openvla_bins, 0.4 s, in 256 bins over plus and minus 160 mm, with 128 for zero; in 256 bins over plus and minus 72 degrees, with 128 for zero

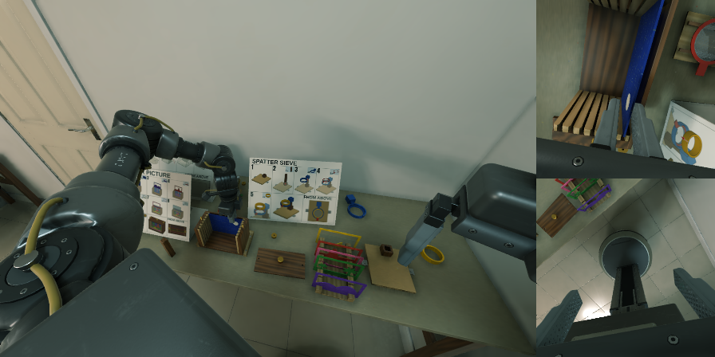R 210 109 200, 0 76 65, 81 38 -44, 110. L -145 162 811, 0 76 65, 21 -63 75, 16. Base. Head 36 40. Camera 780, 0 -76 -64

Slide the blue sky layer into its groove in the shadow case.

128 128 128 128 128 128 255 135 114 111 128 123 123 38 128 128 128 128 128
